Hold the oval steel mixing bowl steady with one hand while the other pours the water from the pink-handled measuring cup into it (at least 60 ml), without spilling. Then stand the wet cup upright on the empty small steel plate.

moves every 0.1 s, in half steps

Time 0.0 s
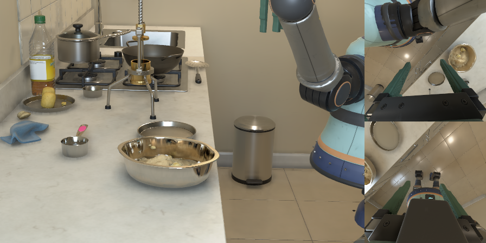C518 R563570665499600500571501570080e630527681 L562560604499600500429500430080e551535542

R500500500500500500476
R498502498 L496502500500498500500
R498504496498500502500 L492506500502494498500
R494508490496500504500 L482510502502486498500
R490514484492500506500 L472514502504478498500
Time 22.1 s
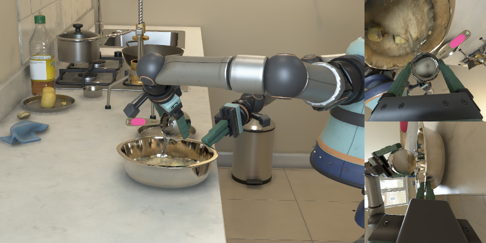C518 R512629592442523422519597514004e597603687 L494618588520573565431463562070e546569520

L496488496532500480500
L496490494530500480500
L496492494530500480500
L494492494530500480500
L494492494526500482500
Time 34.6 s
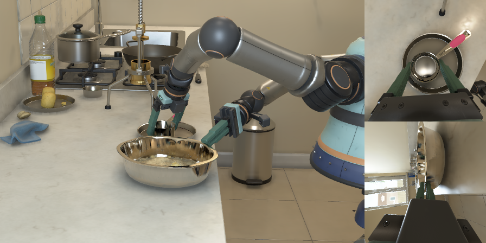C518 R512629592443523421519597514004e597603687 L484641647474588539584500555070e518558562

hold
L500500500
L500502500
L500504500
L500506500
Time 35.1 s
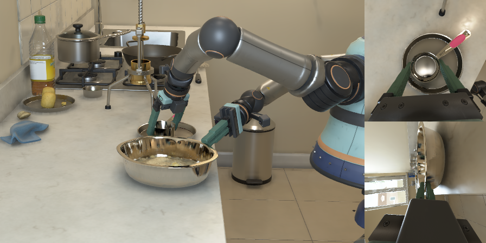C518 R512629592443523421519597514004e597604687 L484642647474588539584500555070e518558562

R500500500500500500500 L500500500
hold
hold
hold
hold
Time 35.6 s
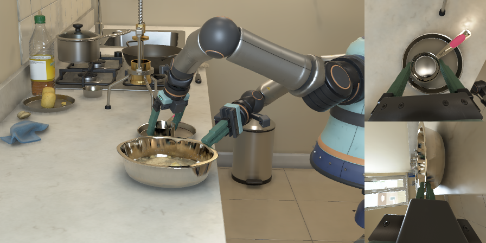C518 R512629592442523421518597514004e597604687 L484642647474588539584500555070e518558562

hold
hold
R500500500500500498540 L500500500500500500511
R500500500500500498540
R500500500500500500537
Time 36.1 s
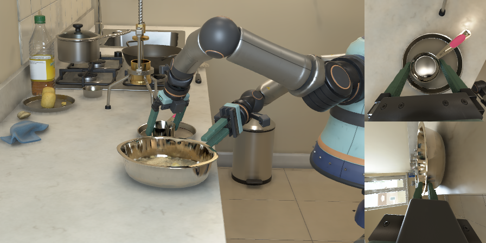C518 R512629592443523421519597514018e597603687 L484642647474588539584500555080e518558562

hold
hold
hold
hold
R504498506 L502494496
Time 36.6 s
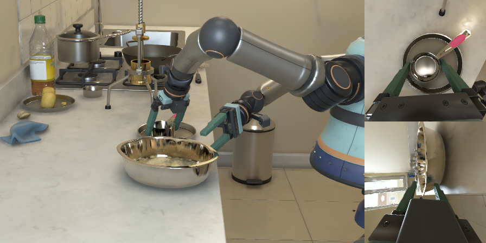C518 R512629592443523421519597514046e597604687 L484642647474588539584500555080e518558562

R508496512 L504486494
R516494520 L508472490
R522490530 L510460484
R526478538 L512442482
R527464542 L514426480
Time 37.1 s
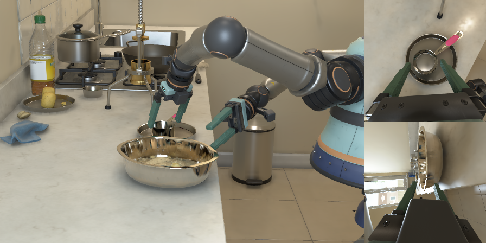C518 R517626599442523421519597514046e600599695 L486632644474588539584500555080e521557555

R526452536500500498500 L512422484
R522448530 L510428486
R514460520 L506446492
R508472512 L504466496
R504486504 L502484498
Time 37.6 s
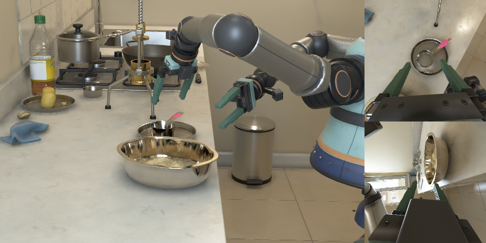C518 R522614606443523421519597514046e604587703 L488616641474588539583500555080e525554549

L500494498
R500500500
hold
hold
hold
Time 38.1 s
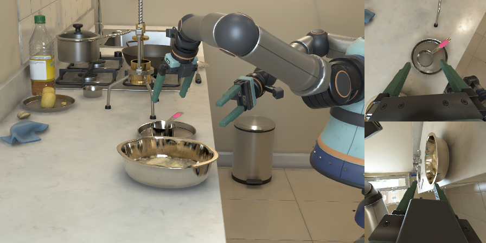C518 R523614606443523421519597514046e604587704 L488615640474588539583500555080e526554549

hold
hold
hold
hold
hold
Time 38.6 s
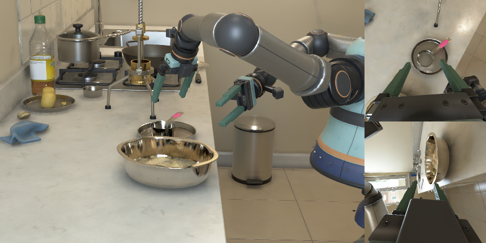C518 R522614606443523421519597514046e604587704 L488615640474588539583500555080e525554549

hold
hold
hold
hold
hold
